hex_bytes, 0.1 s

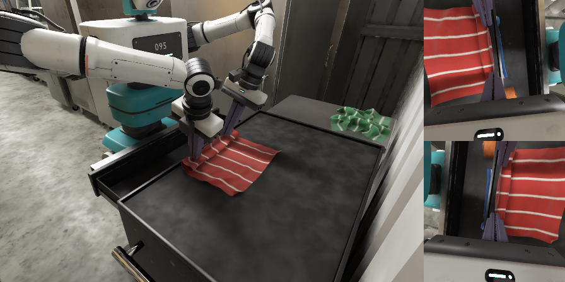R -47 384 553, -8 94 33, 76 27 -60, 2. L 50 382 675, -34 94 0, -76 -27 59, 2. Base. Camera 1382, 0 53 85, 100 0 0

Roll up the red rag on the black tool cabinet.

8118067E68B6804828F4E8087FC7E473A8057D6FFF800800800
